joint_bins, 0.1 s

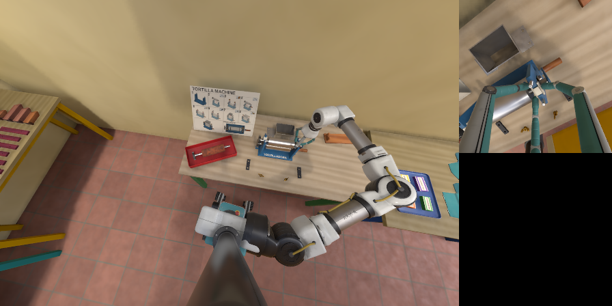R joints 114 51 -116 85 -76 82 -5, 581 -282 152, 0 0 -100, -82 -58 0, 29, tips 0 -21 199, 18 11 199, -17 10 199. Torso joints 320. Base. Camera 83 7 1019, 34 11 -93, 28 -96 -1

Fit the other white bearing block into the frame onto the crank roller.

128 128 128 128 128 128 128 42 128 127 128 130 129 128 127 128 128 128 128 128 128
